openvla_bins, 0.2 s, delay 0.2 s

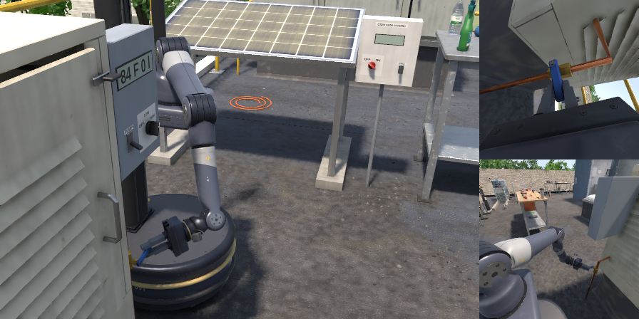R -275 267 1426, -85 37 -36, -16 -85 -50, 19. Camera 1425, 2 -90 -44

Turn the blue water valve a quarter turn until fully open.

127 124 124 156 127 126 0
